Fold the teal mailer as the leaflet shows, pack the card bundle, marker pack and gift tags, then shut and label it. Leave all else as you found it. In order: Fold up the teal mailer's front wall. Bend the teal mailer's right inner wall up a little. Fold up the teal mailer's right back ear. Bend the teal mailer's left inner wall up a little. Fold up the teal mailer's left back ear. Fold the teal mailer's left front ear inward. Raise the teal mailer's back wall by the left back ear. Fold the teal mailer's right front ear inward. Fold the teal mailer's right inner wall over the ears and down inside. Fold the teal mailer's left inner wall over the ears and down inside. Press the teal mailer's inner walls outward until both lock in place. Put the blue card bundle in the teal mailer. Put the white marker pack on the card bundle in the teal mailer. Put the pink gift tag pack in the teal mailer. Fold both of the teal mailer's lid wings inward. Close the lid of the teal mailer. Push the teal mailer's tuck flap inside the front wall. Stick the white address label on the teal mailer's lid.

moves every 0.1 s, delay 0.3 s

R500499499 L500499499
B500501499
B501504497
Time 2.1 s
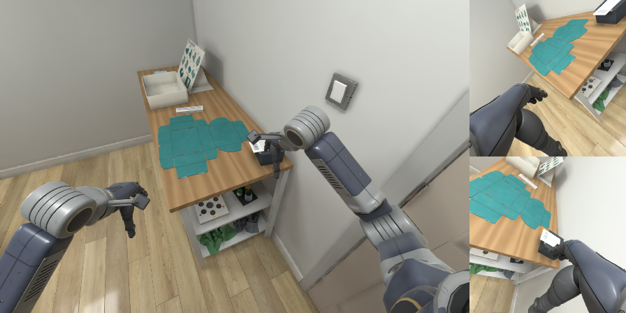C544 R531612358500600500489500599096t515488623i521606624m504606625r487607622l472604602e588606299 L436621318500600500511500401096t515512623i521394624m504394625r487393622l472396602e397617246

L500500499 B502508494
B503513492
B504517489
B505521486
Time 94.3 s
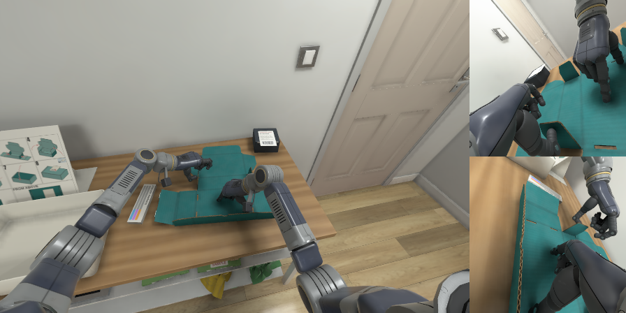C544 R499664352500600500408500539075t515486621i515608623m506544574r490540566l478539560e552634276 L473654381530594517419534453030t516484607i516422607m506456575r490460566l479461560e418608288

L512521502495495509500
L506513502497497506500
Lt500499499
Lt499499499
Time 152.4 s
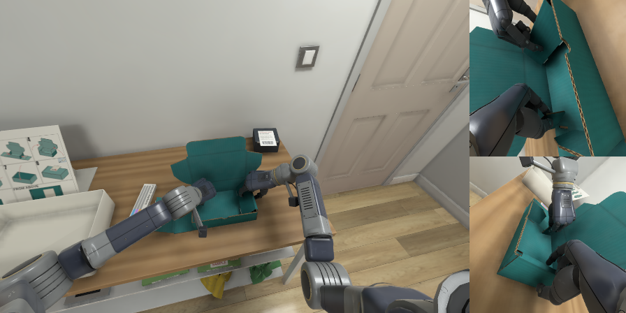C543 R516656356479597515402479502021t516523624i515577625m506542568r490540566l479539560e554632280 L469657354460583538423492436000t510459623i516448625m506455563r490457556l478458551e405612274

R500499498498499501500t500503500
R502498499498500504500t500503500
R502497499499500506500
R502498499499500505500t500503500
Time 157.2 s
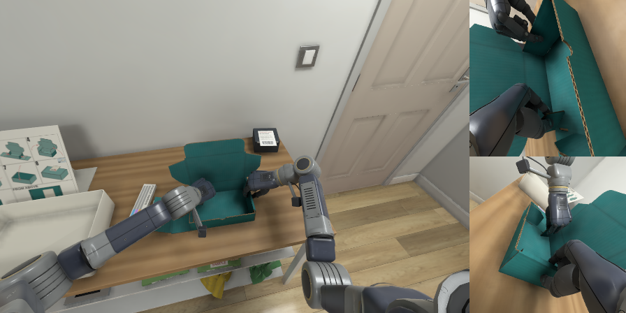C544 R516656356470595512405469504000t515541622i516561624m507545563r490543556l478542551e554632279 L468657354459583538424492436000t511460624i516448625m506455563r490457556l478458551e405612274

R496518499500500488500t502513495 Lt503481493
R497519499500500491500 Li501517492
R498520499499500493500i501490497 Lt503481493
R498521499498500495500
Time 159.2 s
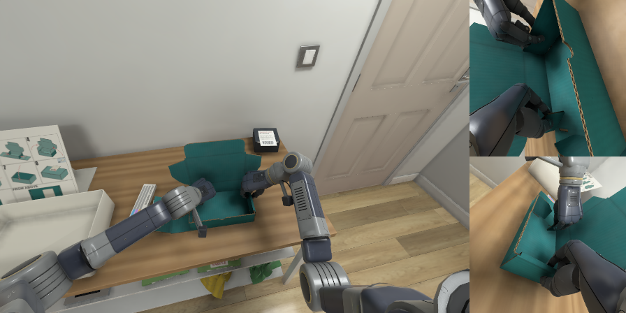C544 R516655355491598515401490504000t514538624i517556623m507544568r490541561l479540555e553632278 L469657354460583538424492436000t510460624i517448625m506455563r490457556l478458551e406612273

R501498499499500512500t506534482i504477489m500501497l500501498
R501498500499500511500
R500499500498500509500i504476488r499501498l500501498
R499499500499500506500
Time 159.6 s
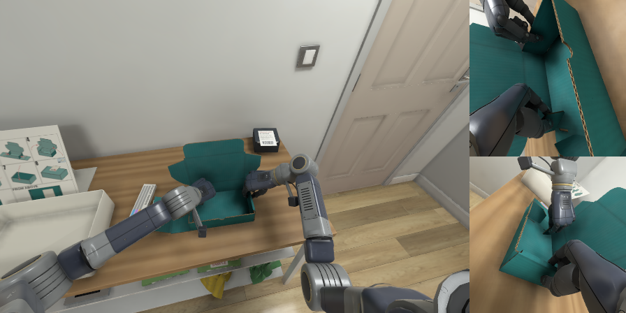C544 R516654354474596513404473505000t514540623i517558624m507545563r490541557l479541552e554633278 L468657354460583538424492436000t510460624i517448625m506455563r490457556l478458551e405612273

hold
hold
R496503499t508531484r500501500 Lt508466482i506531482
R495507498500499500500t508530485i504477488 Lt508467484i506529484
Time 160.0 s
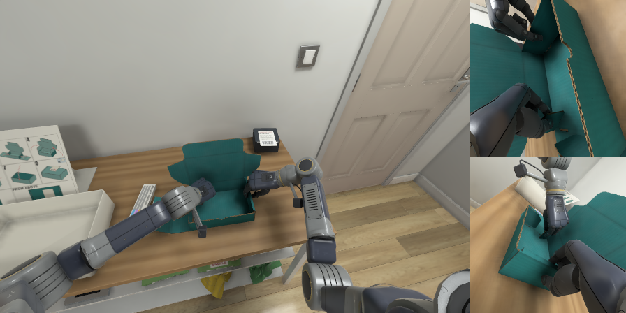C544 R516654355468594511406467505000t513540623i517558624m507545563r490542556l478541551e554633278 L468657354460583538424492436000t510460624i517448625m506455563r490457556l478458551e405612273

R494509498501499497500t507529486i503478489
R494511499501500493500t507528486i503479490 Lt507469485i505528485
R494513499501500489500t505527487
R494516498501499487500t504526488i501479490 Lt507470485i505527486
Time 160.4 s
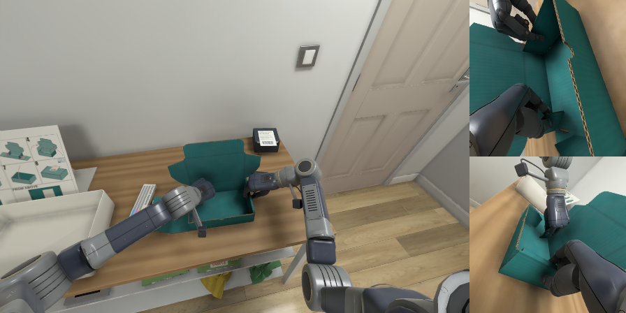C544 R515656355470595512405469505000t514540623i516558624m507545563r490543556l478541551e554633278 L468657354459583538424492436000t510460624i517448625m506455563r490457556l478458551e405612273

R495517497501499489500 Lt507470486
R496518497499499491500 Li505526486
R497519498498499494500
R497520499499499496500
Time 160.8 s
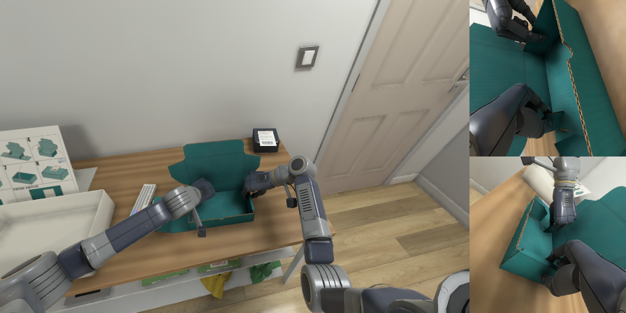C543 R516656356486598517401485504000t514541623i520558624m507545561r490543556l478541551e554633279 L468658355459583538424492436000t510460624i517448625m506455563r490457556l478458551e405612274

hold
hold
R498513499
R498508499
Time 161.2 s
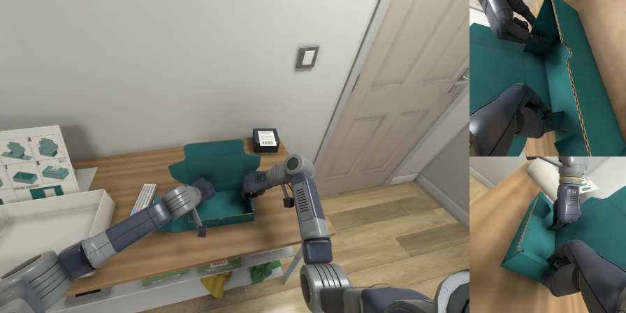C543 R516656356489598518401488504000t514541623i519558624m507545561r490543556l478541551e553633279 L468658355459583538424492436000t510460624i516448625m506455563r490457556l478458551e405612275

R498507499498500498500
R498507499
hold
R498507499
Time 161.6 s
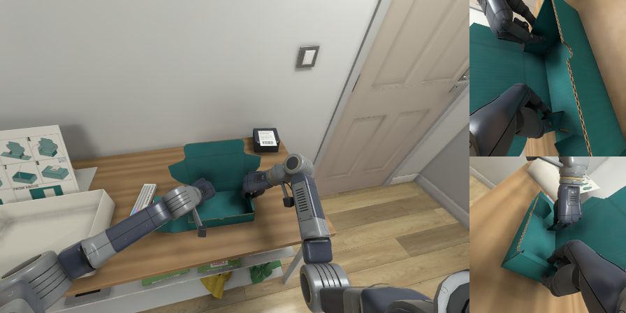C543 R516656355491598516401490504000t514540623i519558624m507545562r490543556l478541551e553633279 L468657354460583538424492436000t510460624i517448625m506455563r490457556l478458551e406612274

hold
Le507510495
Le514521487
Le518524484
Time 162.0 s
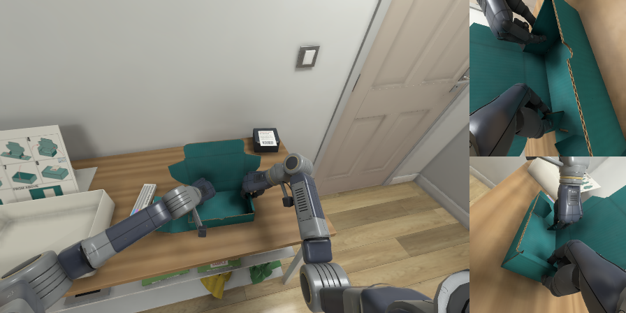C543 R516656355491598516401490504000t514540623i519557624m507545562r490543556l478541551e553633279 L468657354460583538424492436000t510460624i517448625m506455563r490457556l478458551e406612274

Le521523484
Le522522485
Le521519487
hold
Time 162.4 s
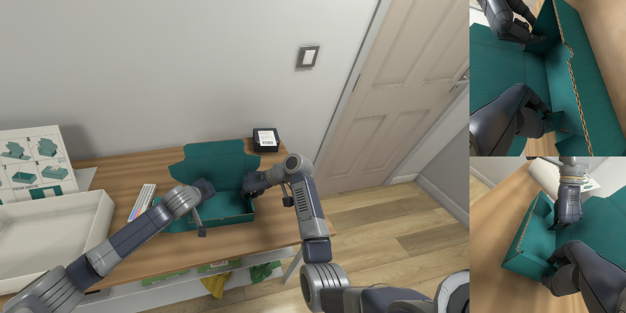C543 R516656355491598516401490504000t514540623i519557624m507545562r490543556l478541551e553633278 L468657354460583538424492436000t510460624i517448625m506455563r490457556l478458551e412622267

hold
L502503498499502500500
L496502495498507500500
L490502492497511499500
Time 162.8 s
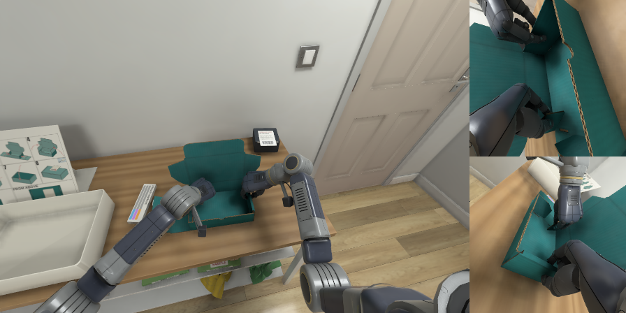C543 R516656355491598516401490504000t514540623i519557624m507545562r490543556l478541551e553633279 L468657354460583538424492436000t511460624i517448625m506455563r490457556l478458551e417627264

L487501492497513499500
L486500493497514499500i505525487
L486500495497513499500
L488500497496512499500t506477490i504519491
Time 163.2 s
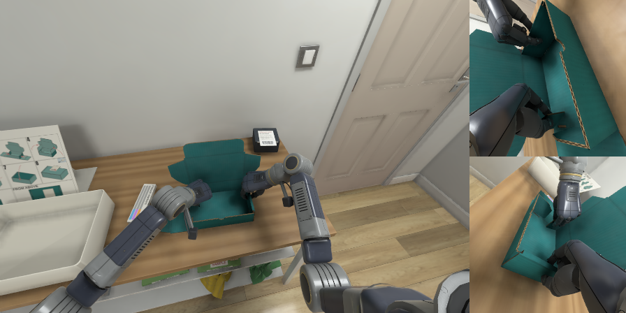C543 R515656355491598516401490504000t514540623i519558624m507545562r490543556l478541551e553633279 L465657352466585541416492447000t510460624i517448625m506455563r490457556l478458551e412625260

L493500499497508499500t502492498i501507498
Lt501501500i500499500
Lt501503500i500498500
Lt501503500i500497500
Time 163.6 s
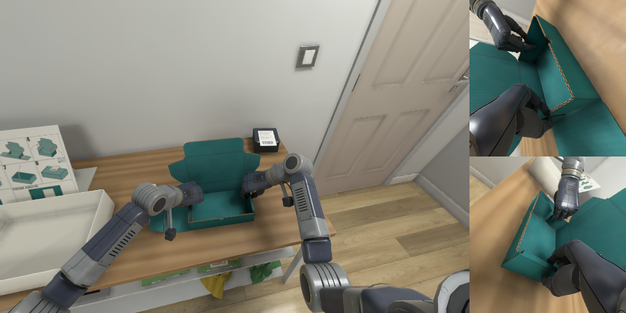C543 R515656355491598516401490504000t514540623i519557624m507545562r490543556l478541551e553633279 L460657350475587543408492462000t509460624i517448625m506455563r490457556l478458551e406621259

Lt501504500i499496500
Lt503511500i499487500m500501505r500502504l500501501
Lt504518500i499480500m500501504r500501504l500502505
Lt504518500i499480500m500501508r500502507l500501504
